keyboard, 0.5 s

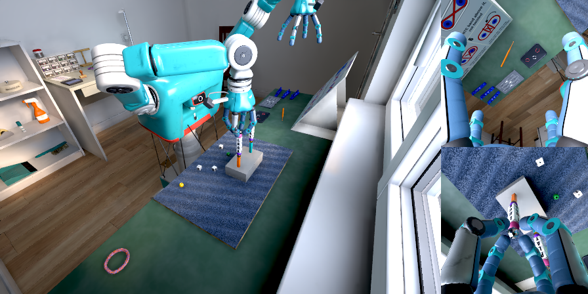R 40 323 509, 0 100 1, 37 -1 93, 21, tips 0 -17 123, 17 0 123, 0 17 124, -16 0 123. L 282 146 842, 0 100 0, -57 0 -82, 126, tips 0 73 123, 73 0 123, 0 -73 123, -73 0 123. Base. Camera 514, -3 60 80, 100 5 0

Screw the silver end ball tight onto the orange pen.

R> s1 q58
